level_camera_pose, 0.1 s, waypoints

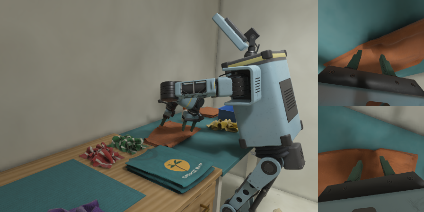R 37 520 1660, -37 88 30, 20 -24 95, 50. L 194 526 1524, -22 96 18, -94 -15 -32, 52. Base. Camera 1381, 0 24 97, 100 -2 0
R509630665463588530520476595050 L549631631478596518406485468052 B500500500

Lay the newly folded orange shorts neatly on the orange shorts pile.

R509629665464589529514474596050 L549632631479596518404484475052
